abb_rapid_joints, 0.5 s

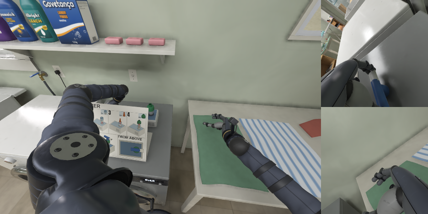R joints 58 15 -80 82 7 -30 131, 627 140 153, 15 88 -45, 99 -17 0, 69, tips 15 5 124, 24 88 125, 6 88 125, -10 40 66, -21 39 60. L joints 63 74 -95 55 72 -85 119, 332 719 35, -11 -11 -99, 70 -72 0, 90, tips 15 4 124, 24 -99 125, 6 -102 126, -10 -40 66, -21 -40 59. Torso joints 778. Base. Head 42 42. Camera 112 56 647, 55 50 -67, 67 -74 0
T_ROB_R: MoveAbsJ [57.8,15.1,-80.2,81.7,6.7,-29.7,131.2], vmax, fine, tool0;
T_ROB_R: g_MoveTo 68.8;
T_ROB_R: Set_thumb [15.2,4.6,124.2];
T_ROB_R: Set_index [23.9,88.3,125.1];
T_ROB_R: Set_middle [6.1,88.5,124.7];
T_ROB_R: Set_ring [-10.1,40.3,66.2];
T_ROB_R: Set_little [-21.4,38.8,59.6];
T_ROB_L: MoveAbsJ [63.3,73.8,-94.8,54.9,71.7,-85.3,118.8], vmax, fine, tool0;
T_ROB_L: g_MoveTo 89.7;
T_ROB_L: Set_thumb [15.4,4.0,124.4];
T_ROB_L: Set_index [23.6,-99.4,125.1];
T_ROB_L: Set_middle [6.2,-102.0,125.5];
T_ROB_L: Set_ring [-10.1,-40.4,66.0];
T_ROB_L: Set_little [-21.2,-39.6,59.4];
Set_torso [778.3];
Set_base [0.0,0.0,0.0];
Set_head [41.9,41.9];

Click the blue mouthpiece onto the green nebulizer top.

T_ROB_R: g_MoveTo 69.1;
T_ROB_R: Set_thumb [15.8,3.8,123.8];
T_ROB_R: Set_index [23.9,88.5,125.1];
T_ROB_R: Set_middle [6.1,87.9,124.7];
T_ROB_R: Set_ring [-10.1,40.4,65.9];
T_ROB_R: Set_little [-21.1,38.8,59.5];
T_ROB_L: g_MoveTo 71.5;
T_ROB_L: Set_thumb [15.6,-12.8,126.0];
T_ROB_L: Set_index [23.6,-90.9,127.0];
T_ROB_L: Set_middle [6.1,-92.2,125.5];
T_ROB_L: Set_ring [-10.1,-40.4,63.0];
T_ROB_L: Set_little [-21.2,-39.6,57.4];
